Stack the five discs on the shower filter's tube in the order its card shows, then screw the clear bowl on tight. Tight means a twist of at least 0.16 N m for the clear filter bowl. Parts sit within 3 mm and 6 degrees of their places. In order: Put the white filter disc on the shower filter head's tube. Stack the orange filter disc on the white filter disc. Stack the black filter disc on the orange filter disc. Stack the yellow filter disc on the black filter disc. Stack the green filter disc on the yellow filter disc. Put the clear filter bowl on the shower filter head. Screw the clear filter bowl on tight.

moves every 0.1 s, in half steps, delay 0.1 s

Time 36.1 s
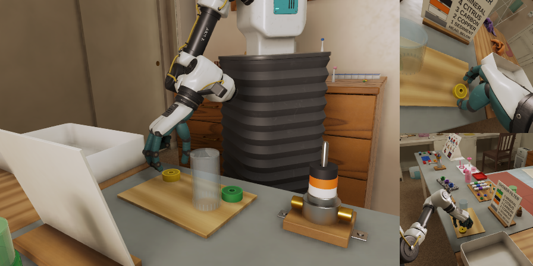C516 R482563413500600500413500450052t515513624i524580625m507580625r490540566l479539560e485524504

R502526501
R502520501
R502514501
hold
hold
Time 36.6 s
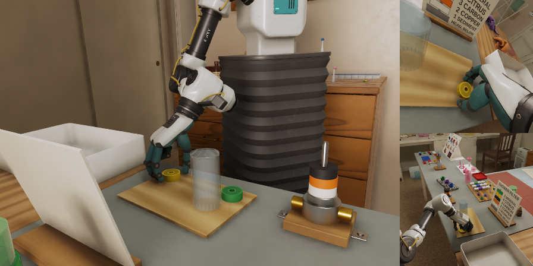C516 R482569413500600501413500450052t515513624i524580625m507580625r490540566l479539560e488525504

hold
Rt500505500i499495501m500495500
hold
Rt500505500i500495500m500495500
Rt500504500i500494500m500495500
Rt500504500i500494500m500495500
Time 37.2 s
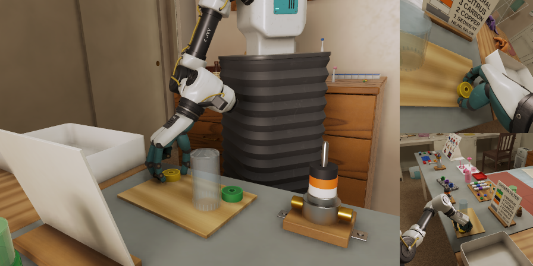C516 R482569412500600500413500450042t515518624i524574625m507575625r490540566l479539560e488525504

Rt500504500i500495500m500495500
Rt500499500i500494500m499500500
Rt500503499i500498499m500498499
Rt501510498i499496499m500495498r500500498l500500498
R503498499t501514498i499495498m500493498r500500497l501500497
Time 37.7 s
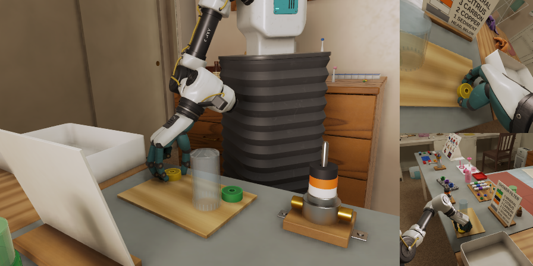C516 R482569412500600500413500450035t515519624i524568625m506572625r490540566l479539560e488525504

R507480499500498500500t501510499
R516458494500492500500t500511498i500494498m500493498r500500497l501501497
R539440487500480500500i500495499r500500497
R565430477500468500500l500500498
R584434470500460500500r500500497l500500498
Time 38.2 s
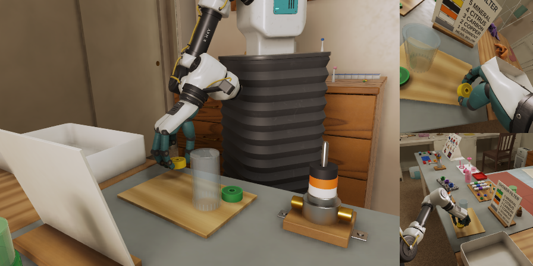C516 R487559411500600500419500442033t515521624i524567625m507571625r490540561l479540555e488525503

R592442463500454500500
R592452456500450500500t501511498r500501497l500501498
R595456451500448500500
R592460448500448500500t501512498i499495499m499493498r500501498l500501498
R591460445500446500500r500501498
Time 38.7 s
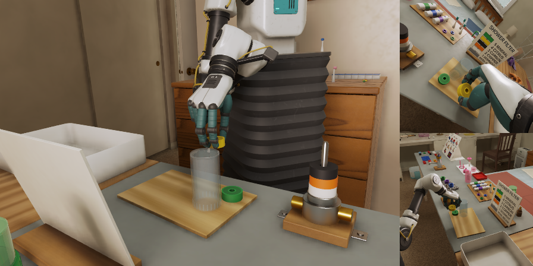C516 R511545400500600501451500413033t515521624i524567625m507571625r490541558l478541553e508531494

R586458441500446500500t501513498
R585458438498446499500t501514497i499494499r499501499l500501499
R583458434498448499500t501516497m500492498r499502499
R578460430500448500500i499493498m500491497
R576462425500448500500t501517496i499491498m500490497
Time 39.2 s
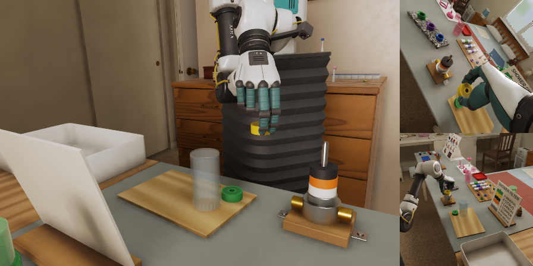C516 R533534383500600500497500400032t515521624i524567625m506571625r490542556l478542551e526529476

R572468423498448499500
R564480426498452499500
R555494433498458499500
R536512455500472500500
R519522478500486500500
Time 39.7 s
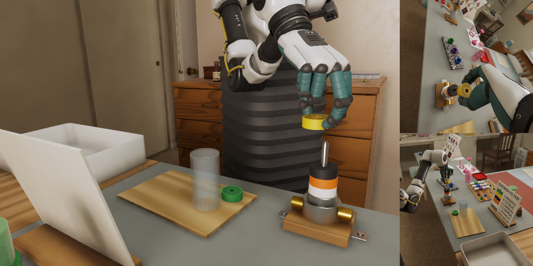C516 R550528364499600500539500408032t515521624i524566625m506570625r490543556l478542551e533518457

R507520494498494499500
Rt501512498i499495499m500493498
hold
hold
hold
hold
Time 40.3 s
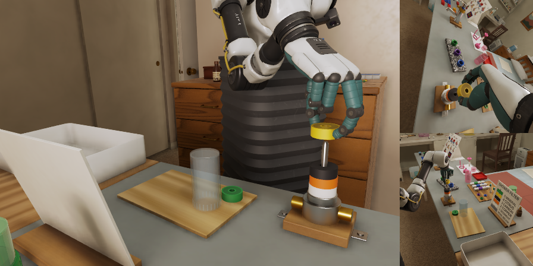C516 R551531362500600500542500409032t515521624i524566626m506571625r490543556l478542551e534517455

hold
hold
R500500504
hold
R501502503
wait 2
R504512500
R508524502
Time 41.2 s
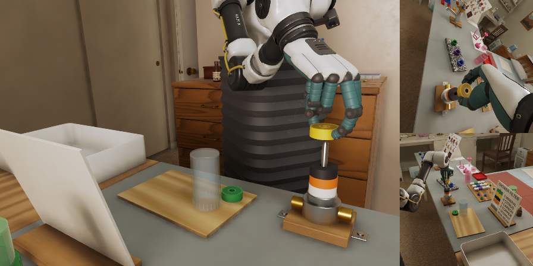C516 R551531363500600500542500409032t515521624i524566626m506571625r490543556l478542551e533517455

R507542503
R504550502500500500500
R502550501
R502538501
R501522503
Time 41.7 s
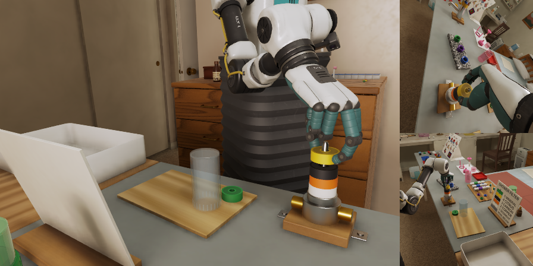C516 R552542363500600500542500409032t515521624i524566626m506571625r490543556l478542551e533519458

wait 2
R502502501t501510499i500496499m500494499
Rt500503500i500499500m500498500
Rt500499500i500501500m500501500
R501500503t500497500i500504500m500503500
R500484504t500495500i500505500m500505500
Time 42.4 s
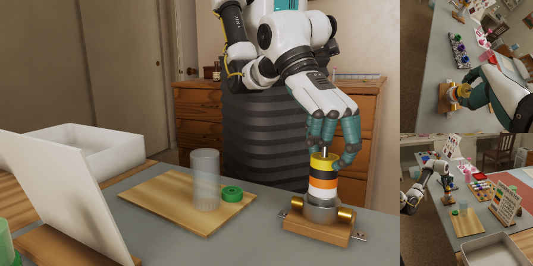C516 R552544363500600500542500409035t515519625i524567626m506572626r490543556l478542551e533519459

R498462508500498500500t500491500i500514500m500510500r500498504l501498503
R492440523498488504500t500495500i500511500m500507500r500499504l501497504
R480436544498478505500r500498507l500499504
R465458563495466506500t500501500l500499502
R448492575494456508500r500500504l500500502
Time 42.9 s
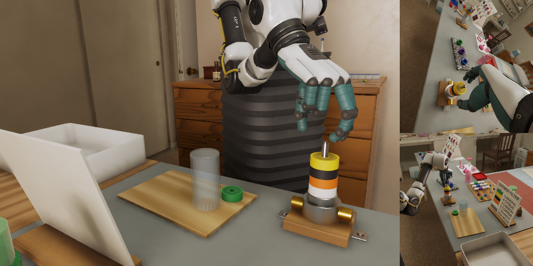C516 R549532369497600498552500415053t515512625i524580626m506581626r490541561l478540555e531519459

R436524572493452510500r500500502
R430542562491452509500r500500502l501500502
R426554547492454507500r500500502
R424560536492456507500r500500502l500500502
R426566523493460506500l500500502
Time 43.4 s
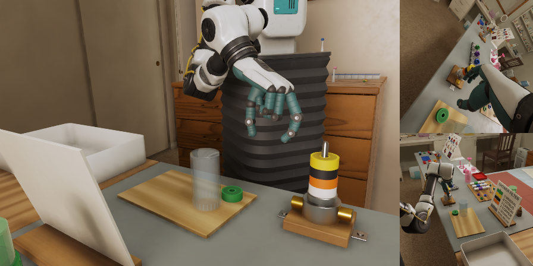C516 R530540384492599488582500443052t515513625i524581626m506581626r490541565l479540557e502523471

R430574514492464503500
R444572507493474501500
R463568503495484502500
R482552501497492501500
R493538501
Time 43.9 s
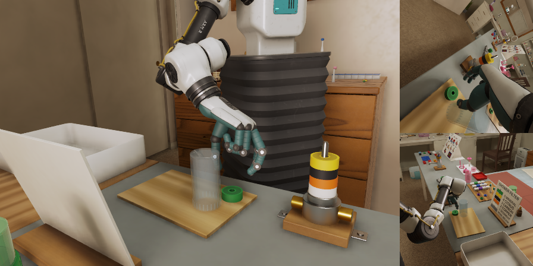C516 R516557386493598480594500465052t515513625i524581626m506581626r490541566l478540559e482517479

R499520502500498500500
hold
hold
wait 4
R503500499
hold
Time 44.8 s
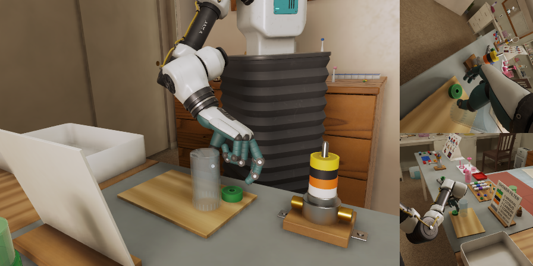C516 R515560386493598480594500466052t515513625i524581626m506581626r490541566l478540559e483518479

hold
hold
R502514501
R503528503
R503534503
R501530503
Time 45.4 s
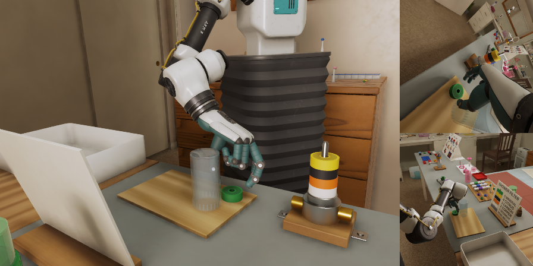C516 R516563386493598480594500466052t515513625i524581626m506581626r490541566l478540559e484519479

R501526503
R502522501
hold
hold
hold
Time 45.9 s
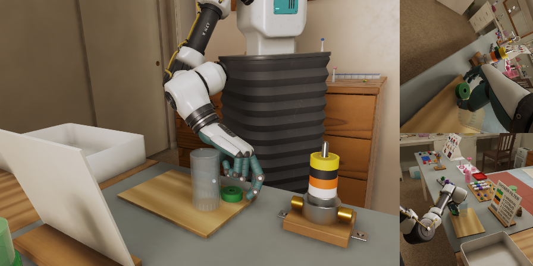C516 R516569386493598480594500466052t515513625i524581626m506581626r490541566l478540559e486520480

Rt500505500i500495500m500494500
hold
Rt500505500i500495500m500494500
Rt500505500i500494500m500494500
Rt500504500i500494500m500494500
Rt500505500i500494500m500494500
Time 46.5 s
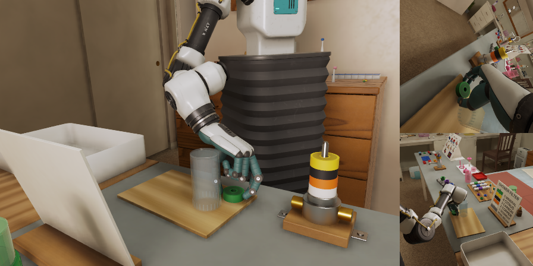C516 R516569386493598480594500466040t515519625i524575626m506573626r490541566l478540559e486520480

Rt500500499m500500499
Rt501508498i499497499m500497498r500500499
Rt501515497i499495499m500494498r500500497l501500498
R502498501t501517497i499494498m500492498
R506480501500502500500t501513498m500494499r500500497l501501497
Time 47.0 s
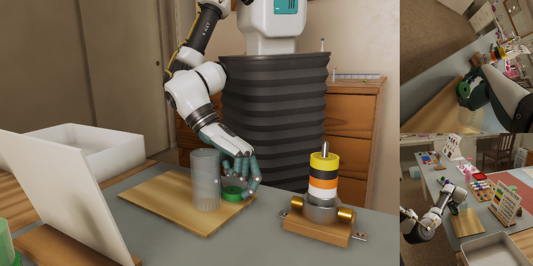C516 R516569386493598480594500466036t515520624i524571626m506571625r490541565l478540559e486520480

R515458500500506500500m500494498r500500497
R536434499499514502500l501500498
R557418495500522500500t501513498r500500497l500500498
R573414489500524500500i499493499m500494498l500500498
R579420481500520500500t501515497m500493498r500501497l500500498
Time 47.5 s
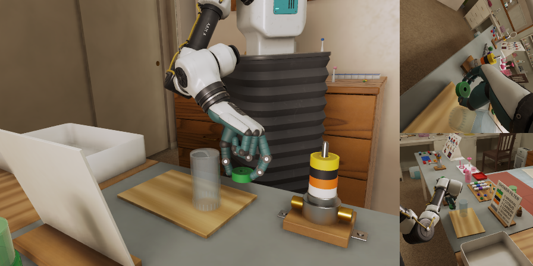C516 R522556386491598481590500457035t515521624i524571625m506570625r490541561l479540555e489522480

R580424469500514500500r500501497l500501498
R578428459i499492498l500501498
R571432446502496501500t500516497r500501498l500501498
R563438439500486500500
R555450433499478502500r500501499
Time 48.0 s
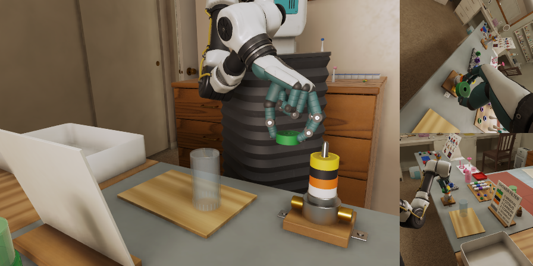C516 R542536377490598482586500449034t515521624i524571625m507570625r490542557l478541552e515523465

R543468434499474502500t501517496i499492498m499492497r499501499
R529492452500478500500
R513514475498486499500
R506516492498494499500
hold
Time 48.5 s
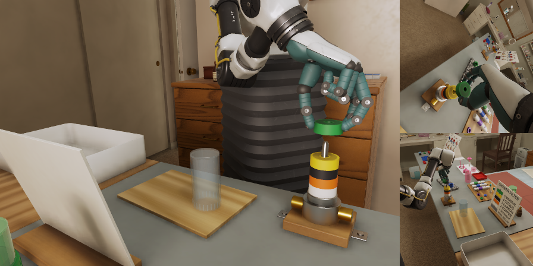C516 R551530363492598481594501465034t515521624i524571625m506570625r489543556l478542551e525513450

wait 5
R501500503
hold
hold
R498510504
R494520504
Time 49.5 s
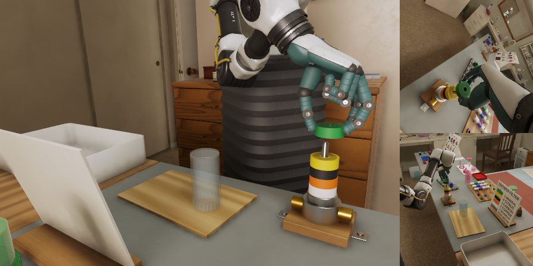C516 R551531363493598480594500466034t515521624i524571625m506570625r489543556l478542551e525513450

R495530502
R499534502
R501534503
R503526503
R504516502
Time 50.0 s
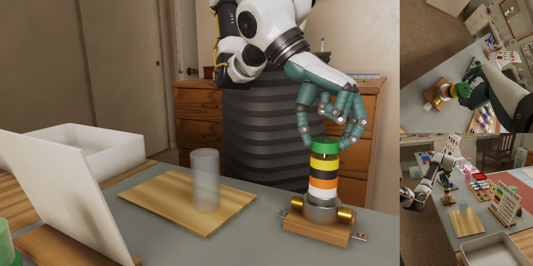C516 R550538363493598480594500466034t515521624i524571625m506570625r489543556l478542551e524515452

hold
hold
hold
hold
Rt501513498i499494499m500495499
Rt500505500i500498500m500498500
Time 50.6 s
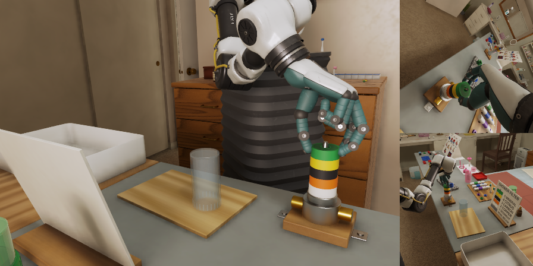C516 R550539363493598480594500466034t514521624i524570625m506570625r489543556l478542551e525516453

Rt500499500i500501500m500501500
R501498503t500497500i500503500m500503500
R498482504t500495500i500505500m500505500
R491462505t501484499i500516500m500518499r500500503l501498502
R467446514504500500500t501485500i500516500m500517500r500499504l501498506
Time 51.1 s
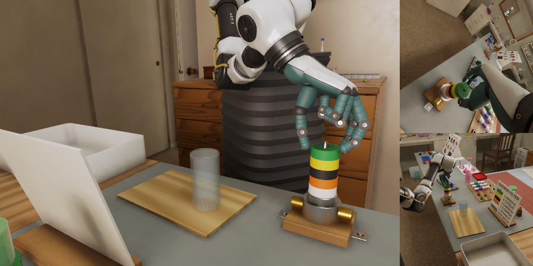C516 R550537363493598480594500466043t514516625i524575625m506575625r489543556l478542551e524515453

R439444523508500497500t501490500r500498507l500499504
R416464530511500496500m501504500r500499504l500499503
R407492535511500494500r500501503l500500502
R404512537513500495500r500500502
R402520537512500497500r500500502l501500502
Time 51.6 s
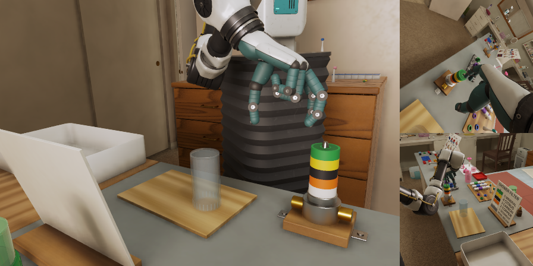C516 R532528370496599488594500466071t515503625i524589625m506590625r490542563l478539557e506513452

R405526536511500496500
R407530535511500496500r500500502l501500502
R417532532511500496500
R430532528510500498500r500499501l500500501
R454528519505500498500
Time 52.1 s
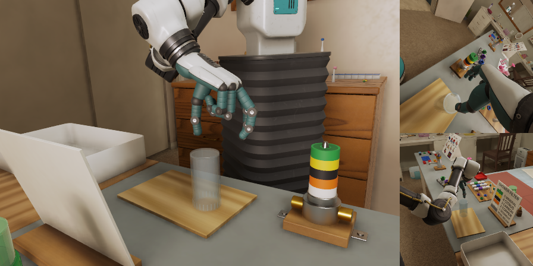C516 R508535379499600498594500466071t515503625i524589625m507590625r490541566l479539559e479506462

R474524510503500499500
R489514504
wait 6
R504502502
hold
hold
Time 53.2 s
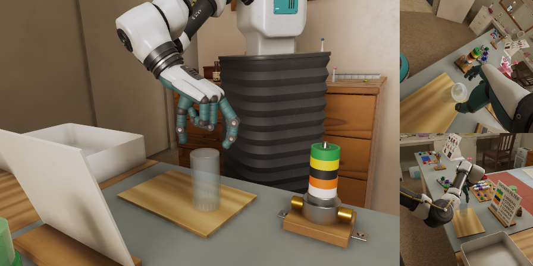C516 R503539381500600499594500466071t515503625i524589625m507590625r490540566l478539559e474503464

hold
R502514501
R502528501
R504540502
R504542502
R501534503
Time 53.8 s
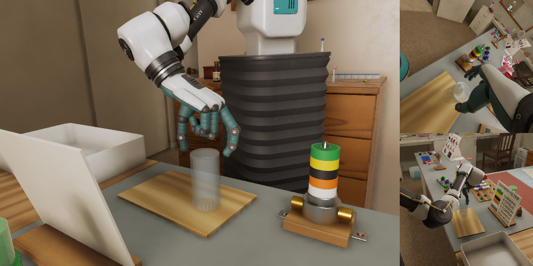C516 R503544381500600500594500466071t515503625i524589625m507590625r490540566l478539559e476505465

R502524501500500500500
R502512501
hold
R502500501
hold
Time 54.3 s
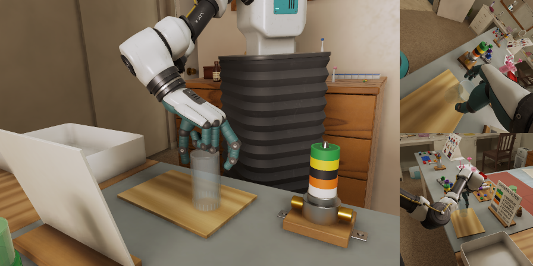C516 R503549381500600500594500466071t515503625i524589625m507590625r490540566l478539559e477507465

hold
Rt500504500i500495500m500495500
hold
Rt500504500i500495500m500495500
Rt500504500i500495500m500495500
Rt500504500i500495500m500495500
Ri500495500m500495500
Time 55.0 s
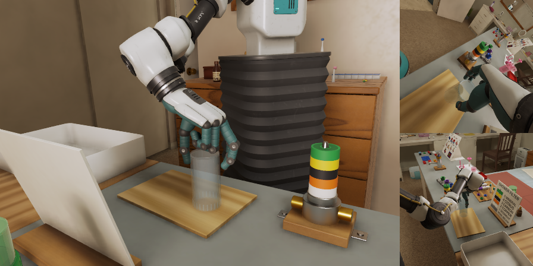C516 R503549381500600500594500466059t515509625i524582625m507583625r490540566l478539559e477507465

Rt500504500i500495500m500495500
Rt500504500i500495500m500495500
Rt500504500i500495500m500495500
Ri500499500m500499500
Rt500513499i499495500m500495499r500500498l501500498
Rt501522497i499491499m500492498r500500497
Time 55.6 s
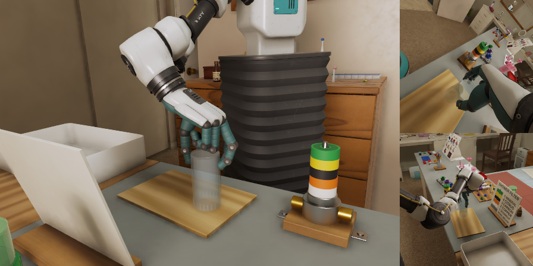C516 R503549381500600500594500466051t515511625i524577625m507578625r490540566l478539559e477507465

Rt501524496i499489498m499489497l501500497
R502498501t502525495i499487497m499486496r500500497
R504482500i498486497r500500497l501500497
R507458499500502500500
R520432494500508500500m500487497r500500497l500500498
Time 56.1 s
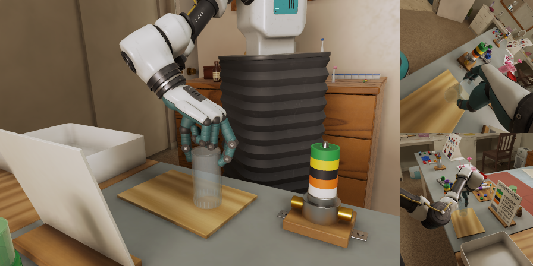C516 R503547380500600500594500466048t515513624i524576625m506577625r490540561l479539555e477507465

R538416489500512500500i499487498l500500498
R555416481500514500500
R568420476500514500500r500501498l500501498
R579432472500510500500
R582438469500506500500
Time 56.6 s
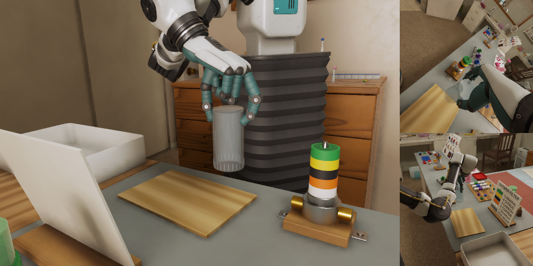C516 R515526376500600500590500456048t515513624i524576625m506577625r490540558l479540552e481505459

R587442469500498500500t501525496r500501499l500501499
R588446470500490500500
R589450468500482500500
R589454468500476500500r500501499l500501499
R584466470500468500500
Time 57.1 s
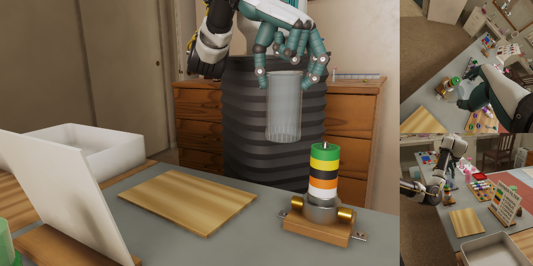C516 R538512367500600500593500463048t515513624i524575625m506577625r490541557l478541551e507505444

R574484477499466502500
R549504485497476501500
R525516494498488499500
R509516500
hold
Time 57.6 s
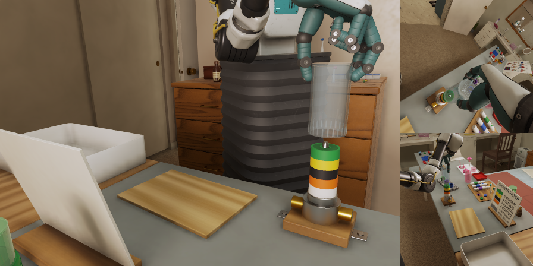C516 R551511363500600500598500482048t515513624i524575625m506577625r490542556l478542551e524496435

hold
hold
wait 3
R498500504
hold
hold
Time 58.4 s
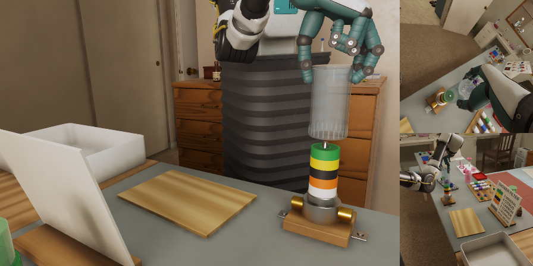C516 R551511363500600500598500482048t515513624i524575625m506577625r490542556l478542551e524497435

hold
R502512501
R501524503
R501534503
R501536503
R501552503
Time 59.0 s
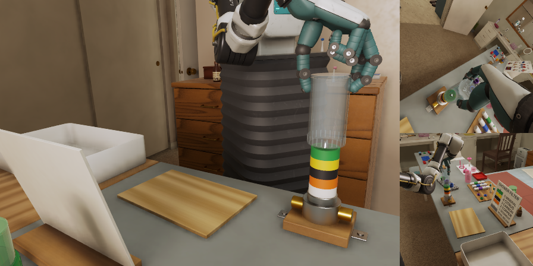C516 R551515363500600500598500482048t515513624i524575625m506577625r490542556l478542551e524498436

R501566503
R502570501
R504564502
R503550503
R501532503
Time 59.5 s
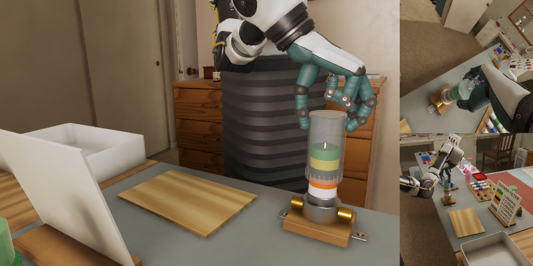C516 R551531363500600500598500482048t515513624i524575625m506577625r490542556l478542551e524503440

R501514503
R501506503
hold
R502500501
hold
R502502501
